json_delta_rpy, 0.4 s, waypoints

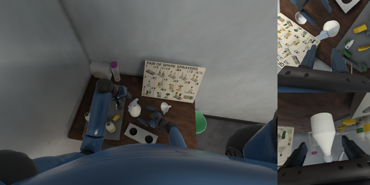R 399 -71 101, 62 65 -43, -72 69 0, 94. L 449 35 276, 16 -36 -92, -3 93 -37, 42. Base. Camera 94 -6 990, 47 -5 -88, -10 -100 0

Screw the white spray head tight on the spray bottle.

{"right": {"position": {"x": 1.2, "y": 1.8, "z": -11.0}, "rotation": {"roll": -1.9, "pitch": 1.2, "yaw": -1.0}}, "left": {"position": {"x": 3.5, "y": -20.7, "z": -1.2}, "rotation": {"roll": 5.0, "pitch": 12.5, "yaw": 39.5}, "grip": 0.48}, "base": {"forward": 0.1, "left": 0.0, "turn_left": 0.0}}
